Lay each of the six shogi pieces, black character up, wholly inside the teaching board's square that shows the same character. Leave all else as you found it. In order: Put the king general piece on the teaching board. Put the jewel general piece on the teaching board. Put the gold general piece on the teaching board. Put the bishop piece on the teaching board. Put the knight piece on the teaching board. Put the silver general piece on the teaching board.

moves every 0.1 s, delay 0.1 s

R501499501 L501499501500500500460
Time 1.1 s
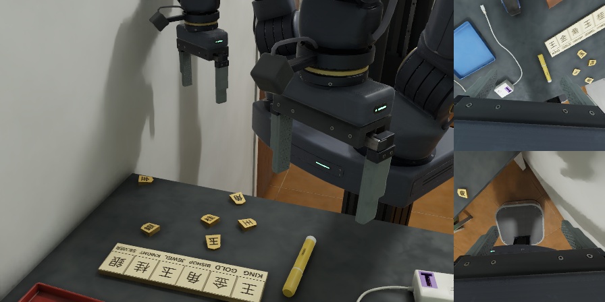C529 R488584462500600500439500579110e508490529 L525570351500600500439500579110e584499401

R506500508 L499504506500501500460
R514500519 L495512515500502500460
R520499528 L491521525500502500460
R522499530 L489527532500502500460
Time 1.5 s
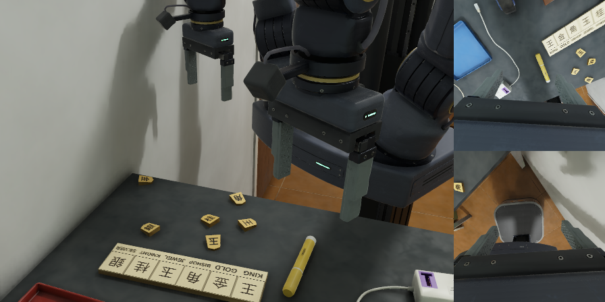C529 R492584468500600500439500579110e511490536 L523575356500600500440500580077e584498402

R517500523 L487532537500503500462
R507500510 L486531537500503500500
L485532537500503500500
L486533538500503501500
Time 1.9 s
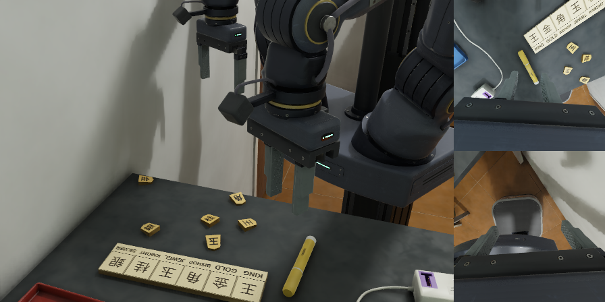C529 R497584474500600500439500579110e514490542 L517588371501600500444500583039e581498403

R501499501 L487532537500503501500
L487532537500503500500
L487532537500503500500
L487532538
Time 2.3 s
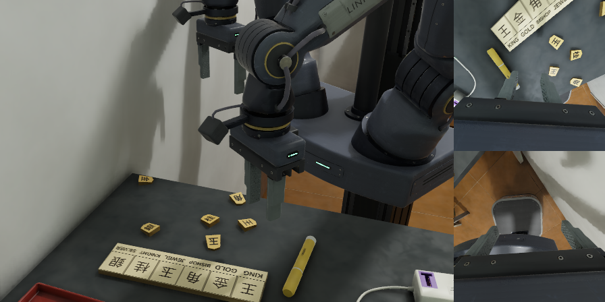C529 R497584474500600500439500579110e514490542 L512602386501600500447500585039e574499404

L488529534500502501500
L490524528500503500500
L494515517
L498506508
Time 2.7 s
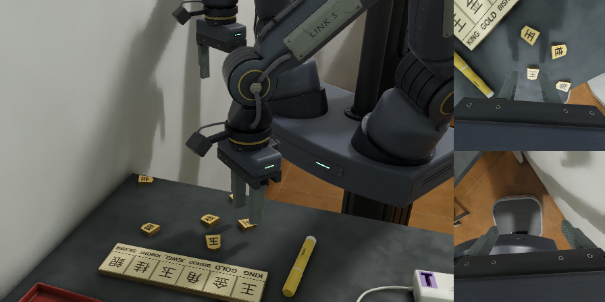C529 R497584474500600500439500579110e514490542 L507612398501600500450500587039e566502405

hold
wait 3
L501499500
R501499501 L501498500
hold
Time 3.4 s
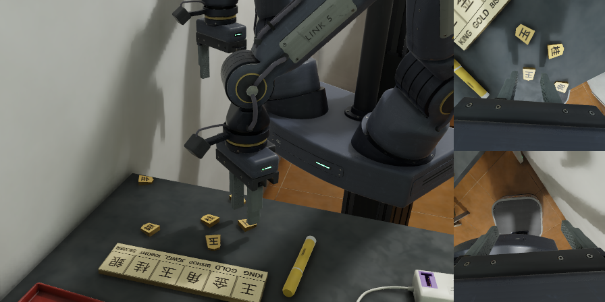C529 R497584474500600500439500579110e514490542 L507613398500600500450500587039e566502406

hold
hold
L501508501
L501516501500501501500
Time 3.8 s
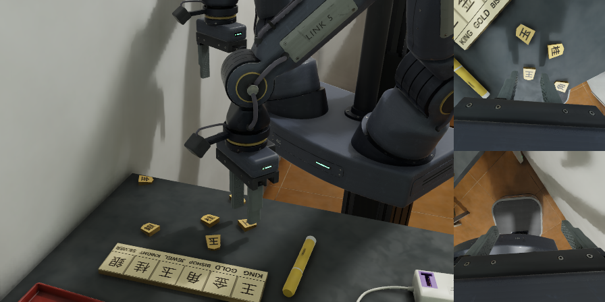C529 R497584474500600500439500579110e514490542 L507613398500600500450500587039e565502405

L501516500
L501510500500500500481
hold
hold
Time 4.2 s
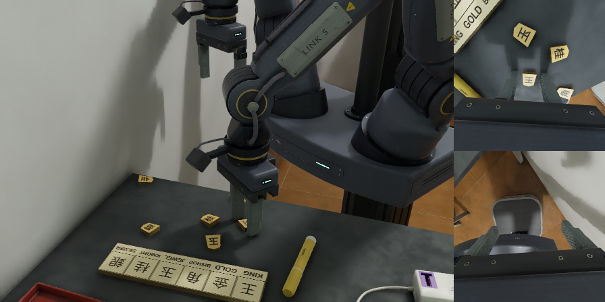C529 R497584474500600500439500579110e514490542 L508618398500600500450500587039e562504404

hold
hold
L501500500
L501498500
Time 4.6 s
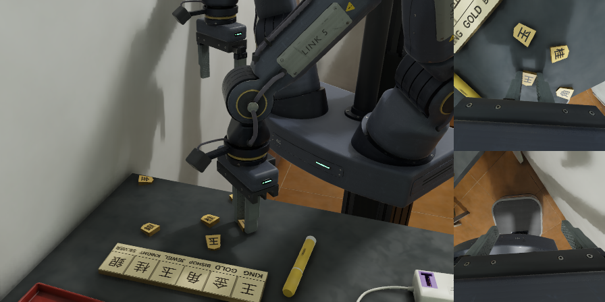C529 R497584474500600500439500579110e514490542 L508618398500600500450500587023e562504404

L501491500500500500496
L500483498500499500500
L500478487500492501500
L500480473500484500500
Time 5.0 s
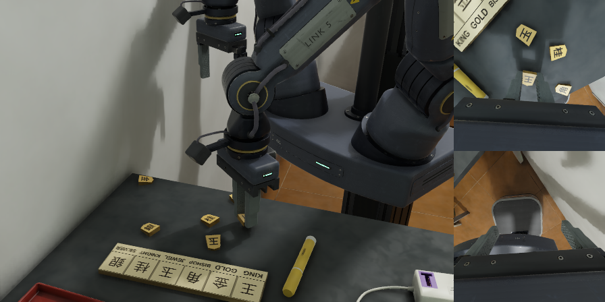C529 R497584474500600500439500579110e514490542 L507613396500600500447500585023e566502405

L501488457500475500500
L500495447500469500500
L500499442500466500500
L500501444499467500500
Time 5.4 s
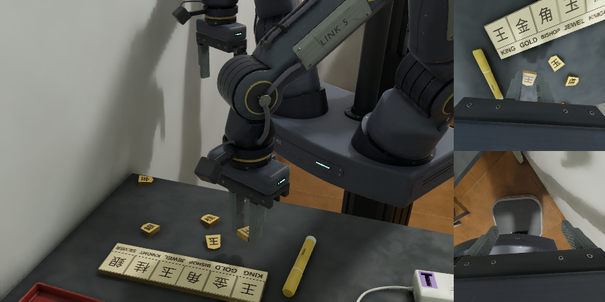C529 R497584474500600500439500579110e514490542 L507609376500600501417500556023e565505401

L501503453499472500500
L501505463499479500500
L500504479500488500500
hold
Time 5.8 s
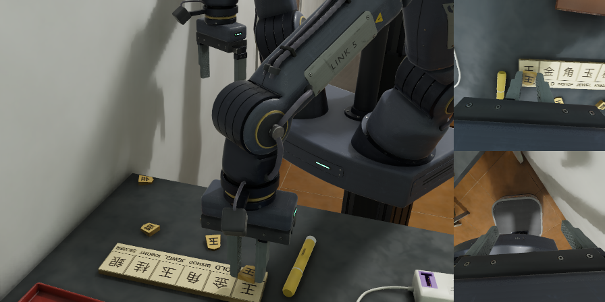C529 R497584474500600500439500579110e514490542 L507611360500600500404500527023e562510396

hold
hold
hold
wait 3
L500505502499494500500
